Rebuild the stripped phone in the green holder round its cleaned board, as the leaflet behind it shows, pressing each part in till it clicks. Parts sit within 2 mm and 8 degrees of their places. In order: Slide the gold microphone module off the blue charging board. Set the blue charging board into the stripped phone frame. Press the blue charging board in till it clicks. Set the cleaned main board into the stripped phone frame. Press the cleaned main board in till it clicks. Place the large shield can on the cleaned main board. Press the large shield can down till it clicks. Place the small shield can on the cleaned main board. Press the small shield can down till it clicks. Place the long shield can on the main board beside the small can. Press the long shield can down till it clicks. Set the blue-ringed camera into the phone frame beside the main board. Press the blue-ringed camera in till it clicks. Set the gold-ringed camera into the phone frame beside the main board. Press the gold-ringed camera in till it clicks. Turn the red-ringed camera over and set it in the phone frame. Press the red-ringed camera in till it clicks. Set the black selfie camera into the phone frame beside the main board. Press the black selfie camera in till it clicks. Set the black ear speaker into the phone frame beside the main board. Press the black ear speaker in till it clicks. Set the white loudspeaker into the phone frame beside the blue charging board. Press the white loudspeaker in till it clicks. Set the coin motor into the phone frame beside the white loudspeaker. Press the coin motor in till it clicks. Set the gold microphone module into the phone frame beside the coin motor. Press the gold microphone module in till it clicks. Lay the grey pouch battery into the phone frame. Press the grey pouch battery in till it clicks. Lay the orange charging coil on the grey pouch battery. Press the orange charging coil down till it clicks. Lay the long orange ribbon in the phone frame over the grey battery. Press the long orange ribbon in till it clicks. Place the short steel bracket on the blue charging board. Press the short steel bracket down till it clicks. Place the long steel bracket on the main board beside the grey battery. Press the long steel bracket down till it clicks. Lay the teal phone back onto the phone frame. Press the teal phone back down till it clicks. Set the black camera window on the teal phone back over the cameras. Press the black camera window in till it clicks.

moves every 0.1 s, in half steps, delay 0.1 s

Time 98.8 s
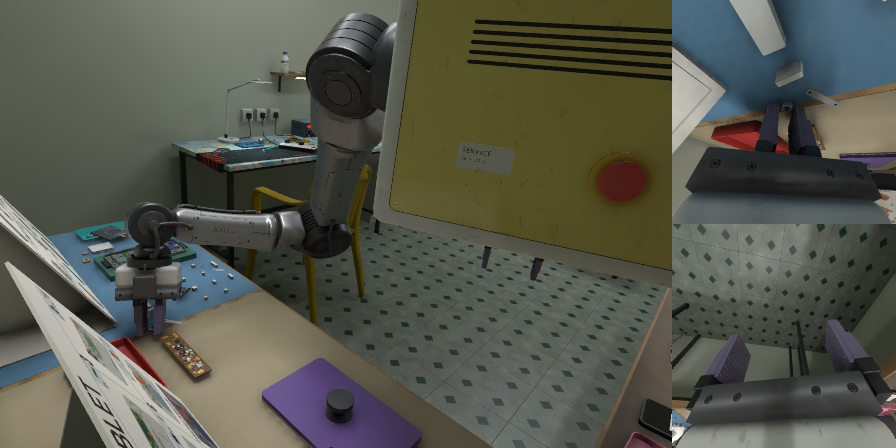C520 R612595465500600500592500461094e673511426 L435605399507595470598500521016e504571450

hold
hold
hold
hold
hold
L500484500
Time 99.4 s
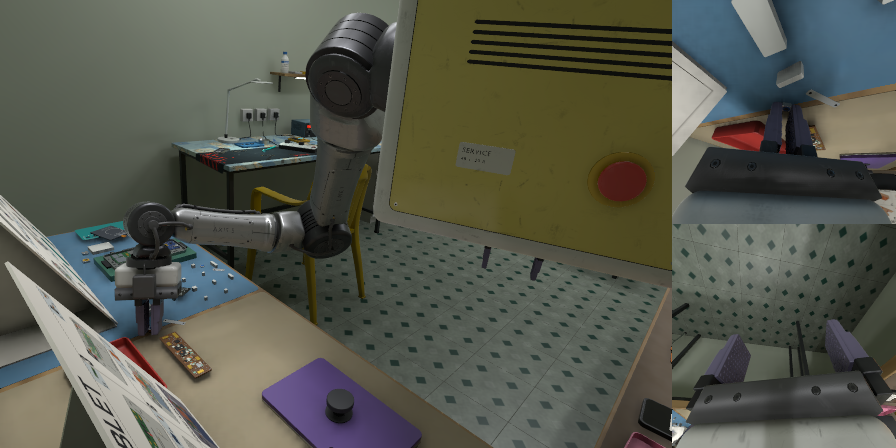C520 R612595465500600500592500461094e673511426 L435605399507595470598500521009e504571450

L497466507500498500500
L483454531500490500500
L467454559500482500500
L455462579500476500500
L452474586500472500500e455448555
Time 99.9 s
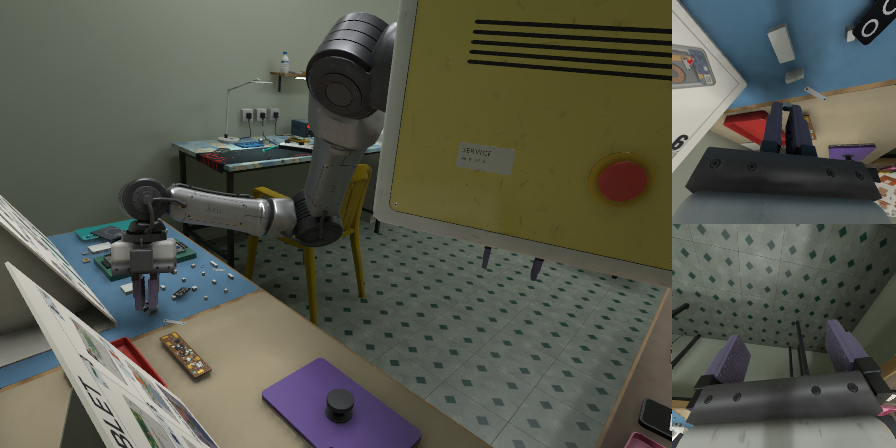C520 R612595465500600500592500461094e673511426 L429595410510595471595500532009e498565457

L452484586500472500500e453430566
L450490587500472500500e454430558
L450496590500472500500
L450502587500472500500
L452508586501472502500
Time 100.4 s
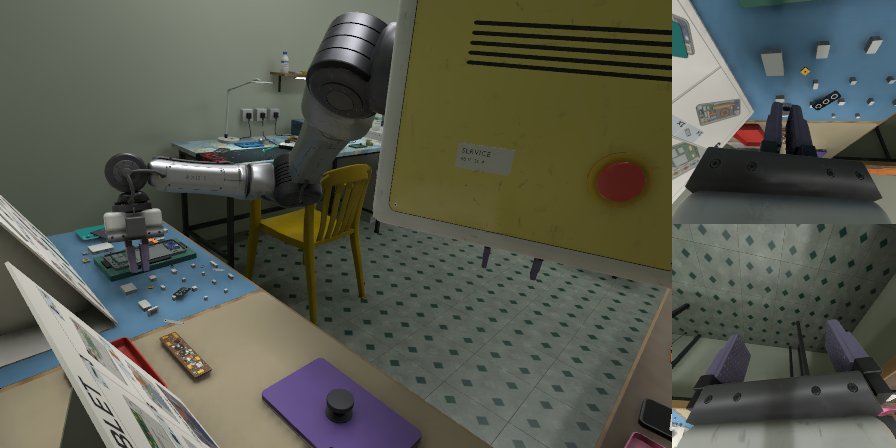C520 R612595465500600500592500461094e673511426 L416593433518595474583500556009e486550469

L454512585501472502500
L460514573501476502500
L469514557502482499500
L479510536502488499500
L486506522501492502500
